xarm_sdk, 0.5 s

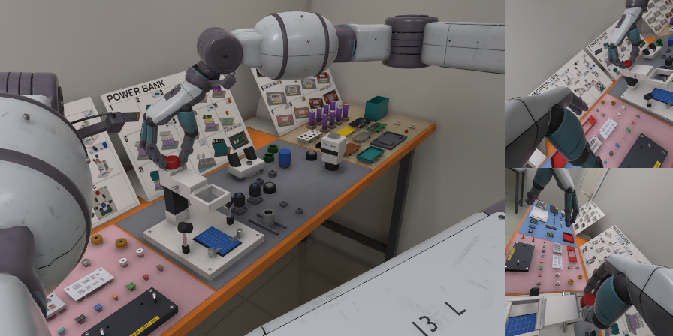R 829 130 186, 1 2 -100, 56 83 2, 24, tips 19 37 153, 30 81 154, 5 81 155. L 726 419 224, 0 0 -100, -94 34 0, 119, tips 22 14 152, 30 -130 154, 6 -130 154. Base. Camera 129 645 608, 59 -66 -47, -75 -66 -2
right.set_servo_cartesian([829.2, 129.8, 186.0, 178.9, 0.0, 146.1])
right.set_gripper_position(171)
right.move_thumb(18.5, 36.6, 152.5)
right.move_index(30.2, 81.0, 154.4)
right.move_middle(5.2, 81.0, 154.6)
left.set_servo_cartesian([725.9, 419.1, 224.1, 179.8, 0.0, -109.7])
left.set_gripper_position(850)
left.move_thumb(21.6, 13.5, 151.9)
left.move_index(29.9, -129.7, 153.6)
left.move_middle(5.8, -130.2, 154.5)
base.move(0.0, 0.0, 0.0)

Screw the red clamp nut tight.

right.set_servo_cartesian([829.2, 129.8, 185.9, 178.8, -0.1, 140.8])
right.set_gripper_position(53)
right.move_thumb(21.0, 42.6, 151.1)
right.move_index(30.4, 76.8, 153.4)
right.move_middle(5.2, 79.1, 153.7)
left.set_servo_cartesian([725.5, 419.3, 224.2, 179.8, 0.0, -109.7])
